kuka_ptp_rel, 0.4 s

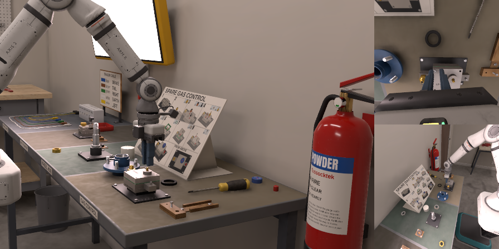R joints 18 31 111 0 38 156, 532 -154 88, 0 0 -100, 9 -100 0, 14. Torso joints 543. Camera -104 -1396 465, 52 83 -18, 85 -52 3

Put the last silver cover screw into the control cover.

PTP_REL {A1 5.40, A2 1.89, A3 -7.34, A4 0.03, A5 5.14, A6 -42.90}
GRIP(17.2)
